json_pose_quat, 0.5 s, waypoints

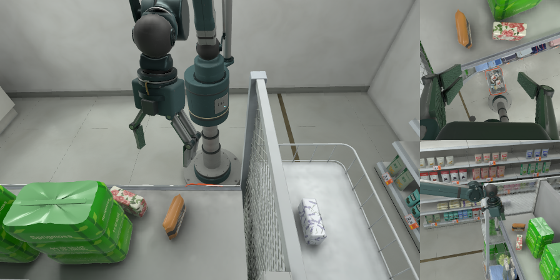R 602 -690 110, 11 -21 -97, -90 -43 -1, 144. Camera 1020 -875 619, -52 44 -74, 68 73 -4
{"arm": {"position": [0.602, -0.690, 0.110], "rotation": [0.060, 0.839, -0.531, 0.101], "gripper": 0.144}}

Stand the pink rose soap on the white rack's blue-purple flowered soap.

{"arm": {"position": [0.607, -0.824, 0.105], "rotation": [0.071, 0.828, -0.546, 0.108]}}
